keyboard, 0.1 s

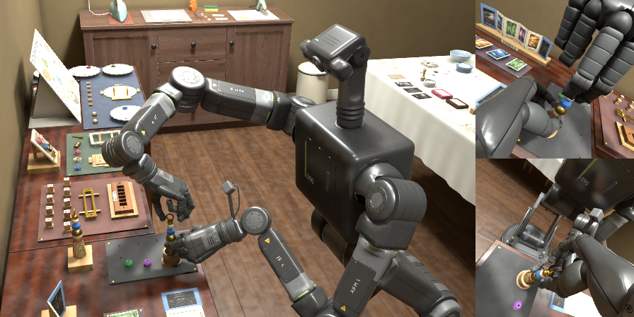R -130 756 1072, 0 100 -1, 98 0 20, 26, tips 15 26 124, 24 67 126, 6 68 125, -10 41 64, -22 40 58. L -127 834 1071, -70 50 51, 59 -1 81, 8, tips 16 -31 124, 15 -64 125, 6 -45 62, -10 -43 56, -22 -42 51. Base. Camera 1708, 2 48 88, 100 -4 0

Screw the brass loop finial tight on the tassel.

R> q11 x1 L> x8
